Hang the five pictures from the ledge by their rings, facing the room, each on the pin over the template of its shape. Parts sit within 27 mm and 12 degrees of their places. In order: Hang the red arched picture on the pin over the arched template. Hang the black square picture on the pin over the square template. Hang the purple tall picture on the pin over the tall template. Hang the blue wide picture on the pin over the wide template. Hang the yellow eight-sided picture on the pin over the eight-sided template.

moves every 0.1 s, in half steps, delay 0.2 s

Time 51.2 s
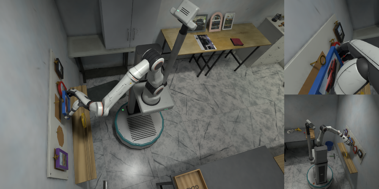C558 R403745368419554478474500597136t521481672i530662668m506661672r482656669l460654641e535659404

R478504494
R480504495
R484504497t499527504m500480504
R488506497
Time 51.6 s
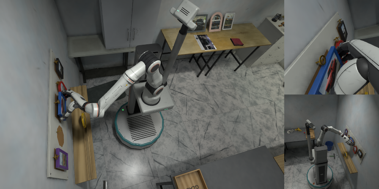C558 R398746366419554478474500597136t521481672i530662668m506662672r482656669l460654641e531661401

R491508496
R495508497
R498508499
R498508499
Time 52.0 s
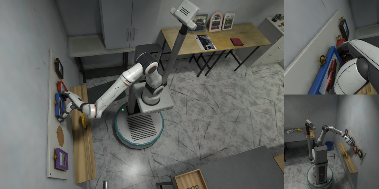C558 R395748365419554478474500597136t520481672i530662668m506661672r483656669l460654641e528662400

hold
R500502500
hold
Rt501526504i499482506m500479504
Rt501513503i500491504m500489503
Rt499500500i500500501m500500501
Rt500499499i500501499m500501499r500501499l500501499
R500502500t500499499i500501498m500501498r500502499l500502498
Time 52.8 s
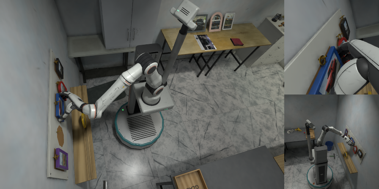C558 R394749365419554477473501596136t521480672i530663668m506662672r482656669l460654641e528663400

Rt500499499i500501498m500502498r500503498l500503498
Rt500498499i500502498m500502498r500504498l500504498
Rt501491494i500507494m500506494r500509493l500509493
Rt502487492i500505496m499504495r500509493
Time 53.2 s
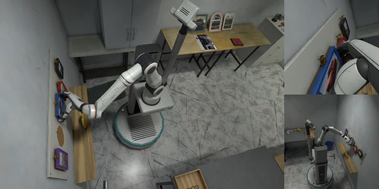C558 R394749365419554478474501597136t520478670i530665665m506664670r482659668l460657639e528663400

Rt500490494i500502499
Rt500497498i500498502
Ri500497503m500499500
hold
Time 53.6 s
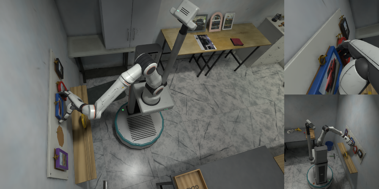C558 R394749365419554478474500597136t520466664i530670662m506669665r482668661l460665633e527663399

hold
R503500499
R512498503
R527494508
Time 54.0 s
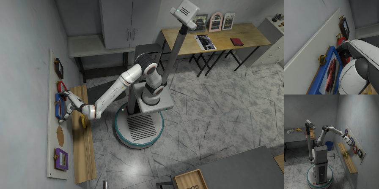C558 R394750365419554478474500597136t521468664i530668664m506668665r482669660l460665633e527663399

R544500514t500503503i500494504m500495504r500494505l501494505
R560516519t500504503i500489508m500490508r500489508
R564540523t500504503i500492505m500490507r500494504l500494505
R559564525501500498500t500507505i500495504m500495504r500495503l500495504
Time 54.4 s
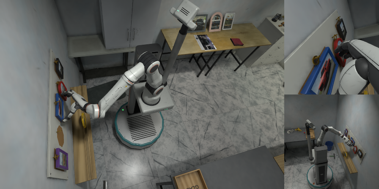C558 R403751368419554478474500597136t521470666i530662669m506663669r482663665l460660637e533660402

R550580525502500496500t500503503i500498501m500499500l500496503
R544588525502500496500t500510502i500491503m500496500
R540590523502500496500t500498499i500499501m500499501
R538590522503500495500t500502501i500501500m500501500
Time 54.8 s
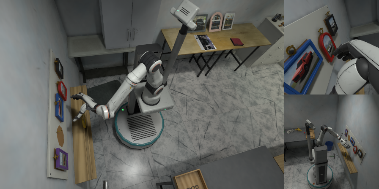C558 R414767373420555478474500597136t521477671i530654673m506656673r482658668l460655641e532661401

R536590521502500492500t500513504i500496501m500499500
R532592521502500492500t500500501i500501499m500500501
R529594522503500495500t500495499i500503499m500500501
R524594520503500495500m500501500
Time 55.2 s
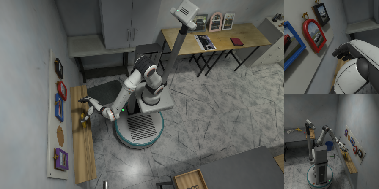C558 R422788378422559479474500596136t521485673i530652674m506656673r482658668l460655641e524666394

R520596518
R517594516501502494500
R513590515
R509584513502500496500
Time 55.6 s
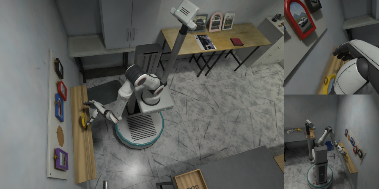C558 R426810382424561480474500597136t521477671i530656672m506657674r482658668l460655641e512676384

R507568510
R506546507
R505526504
hold
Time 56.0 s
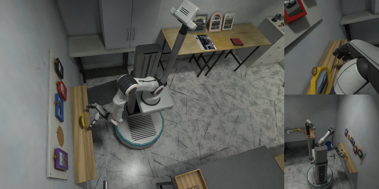C558 R428825384424562480474500597136t521477671i530656672m506657674r482658668l460655641e503688378

hold
R502498501
hold
R495502497
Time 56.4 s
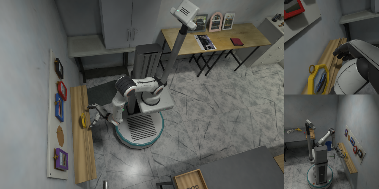C558 R428827384425563480474500597136t521477671i530656672m506657674r482658668l460655641e502689377

R485510495
R474522495
R465530490
R461530489
R465528490
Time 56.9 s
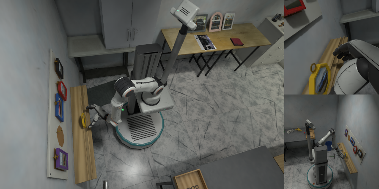C558 R423830383425563480474500597136t521477671i530656672m506657673r482658668l460655641e498694377

R470524493
R478518494
R488510497
R496502498
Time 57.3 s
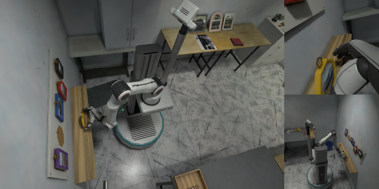C558 R415837381425563480474500597136t521477671i530656672m506657673r482658668l460655641e493700376

R500498500
hold
Rt500506503i500495503m500495503r500494503l500495503
Rt500511505i500490505m500489504r500489504l500490506
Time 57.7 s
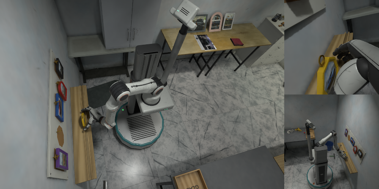C558 R414838381425563480474500597136t521477671i530656672m506657673r482658668l460655641e493701376

Rt500512505i500488505m500488504r500488504l500490506
Rt500511503i500489503m500490502r500490502l500492505
Rt500497499i500491501m500490500r500490500
Rt500494498i500497500m500490500r500490500l500496502
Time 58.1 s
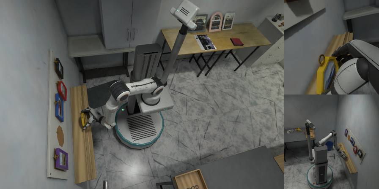C558 R414838381425563480474500597133t521489677i530643678m506644678r483644673l460643648e493701376

Rt500514503i500496501m500499500r500497500
Rt501534506i499489503m500499501l500498501
Rt501547502i499479502m500492500r500499500l500497501
Rt501540501i499475502m500488500
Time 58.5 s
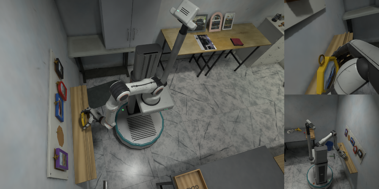C558 R414838381425563480474500597124t521494678i530640678m506639678r483637673l460639650e493701376

Rt501537501m500487500l500498501
hold
hold
R502482501
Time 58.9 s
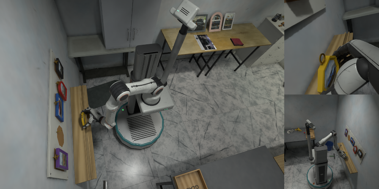C558 R414838381425563480474500597120t521497678i530638678m506638678r483635673l460637651e493701376

R503462499
R502442490
R505428480
R507416466
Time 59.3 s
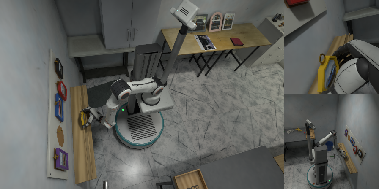C558 R414831380425563480474500597120t521497678i530638678m506638678r483635673l460636651e496695378

R512410450
R513408438500500500500
R513410433
R513412433
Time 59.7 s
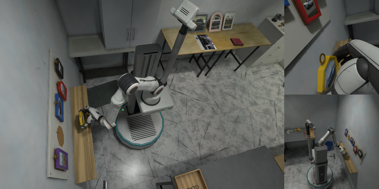C558 R416812370425563480474500597120t521497678i530638678m506638678r483635673l460636651e509681380

R513412433500498500500
R513412433501498498500
R511412433
R509414434
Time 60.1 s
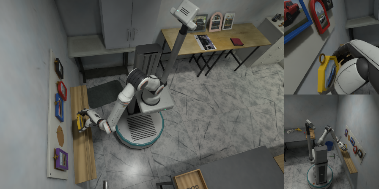C558 R419793356426564481474499597120t521497678i530638678m506638678r483635673l460636651e520673382

R505414432
R502412428498498499500t502535501i500476503
R498416428
R491422434
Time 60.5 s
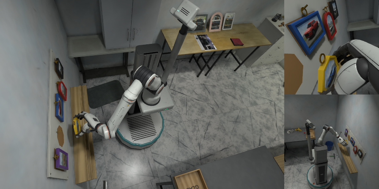C558 R421774340426565481474499597120t521497678i530638678m506638678r483635673l460636651e527669384

R488432440
R490450456
R494466471
R497482488
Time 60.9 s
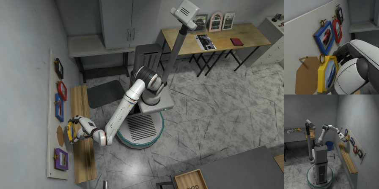C558 R418760327427565481474500597120t521497678i530638678m506638678r483635673l460636651e528669382

hold
hold
hold
R491494500
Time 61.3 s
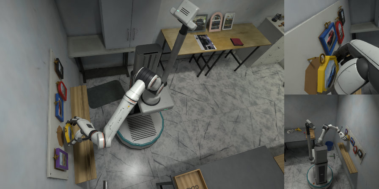C558 R417758326426565480474500597120t521497678i530638678m506638678r483635673l460636651e528670381

R481492498
R476496495t503536501
R478500496
R481502498
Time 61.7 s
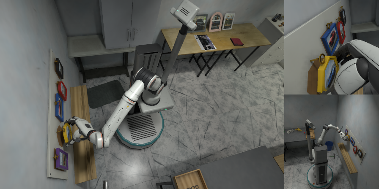C558 R414757325426565480474500596120t521497678i530638678m506638678r483635673l460636651e527671380

R484502497
R488506497
R492508498
R496508500
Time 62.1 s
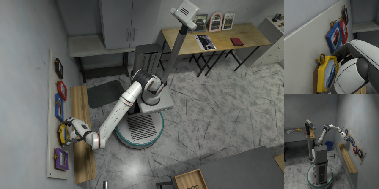C558 R409759324427565480474500597120t521497677i530638678m506638678r483635673l460636651e524673378

R499508502
R502506501
hold
hold
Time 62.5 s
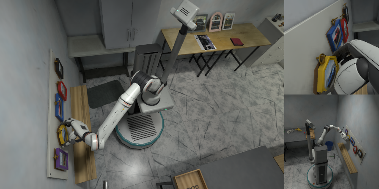C558 R409761324426565480474500596120t521497677i530638678m506638678r483635673l460636651e523674378

hold
Rt501518502i499488502m500494500
Rt499500500i500499500m500500501
Rt500499500i500501500m500501500r500501500l500501500
Rt500499500i500501500m500502500r500502500l500502499
Rt500500501i500502501m500502500r500503500l500502499
Rt500499501i500502501m500503500r500504500l500504498
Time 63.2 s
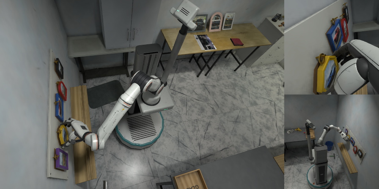C558 R409761323426565480474500596125t522493677i530641678m506639678r483636673l461636652e523674378

Rt499494499i500505500m500507500r500510500l500508496
Rt499493498i500504499m500507500r500510500l499509496
Rt499494498l499508496
Rt500498500
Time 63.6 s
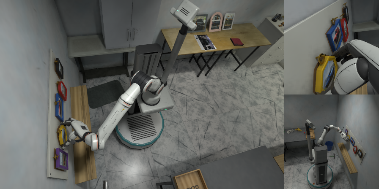C558 R409761323426565480474500596136t521487676i530647678m506646678r482646673l461642649e523674378

hold
Ri499500500
hold
hold
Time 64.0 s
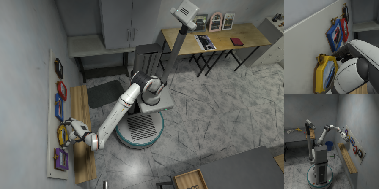C558 R409761323426565480474500596136t521485675i530647677m506648678r482648673l460646647e523674378

R511498505
R526496510
R549490514t500496498i501504498m500505498r500505498l500504497
R567488518t500490495i501512494m500510494r500510495l501507496
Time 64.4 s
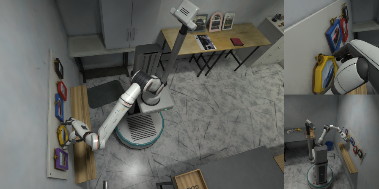C558 R411761324426565480474500596136t522485675i529647677m506648678r482648673l460646647e524673379

R576488522t500490494i500514493m500511494r500511494
R579490523i500513494m500507496
R568492520501502498500i500510495l499505496
R549494514t500499500i501509495l499505496
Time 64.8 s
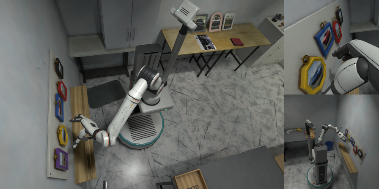C558 R427759328426564479473500596136t521474669i529655674m506659672r482660667l461650644e533666385

R527496508
R511498505
Ri500506496
Ri500506496
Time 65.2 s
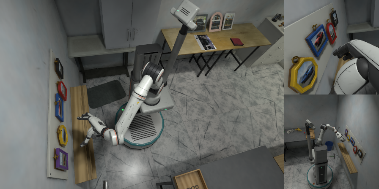C558 R434758330426565480474500597136t521474669i530658673m506660672r482661666l461651643e537664387

Ri500506496
Ri500506496
Ri500506496
Ri501505496
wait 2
Ri500497501
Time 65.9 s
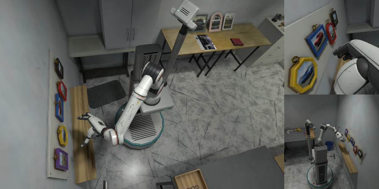C558 R434758330426565480474500597136t521473669i530662671m506660672r482661666l462651643e537664387

hold
hold
hold
hold
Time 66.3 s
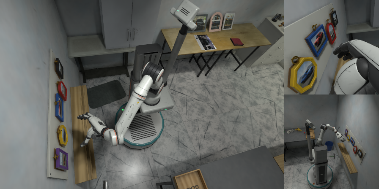C558 R434758330426565480474500597136t521473669i530659671m506660672r482661666l462651643e537664387

hold
hold
hold
hold
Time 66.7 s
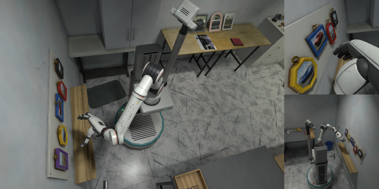C558 R434758330426565480474500597136t521473669i530659671m506660672r482661666l462651643e537664387

done
